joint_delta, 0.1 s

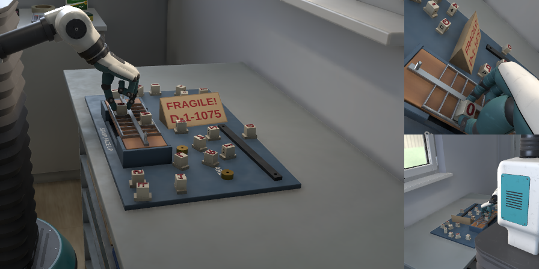R joints -1 32 114 31 -71 4, 440 -338 81, 0 0 -100, 99 15 0, 10, tips 15 28 124, 16 61 125, 7 45 62, -10 43 56, -22 42 51. Torso joints 412. Base. Camera 427 -1546 548, 16 90 -41, 99 -15 5

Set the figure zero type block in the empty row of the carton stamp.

R500499500499500499490t502514496i502487496m500500500r500500500l500500500 B500500500
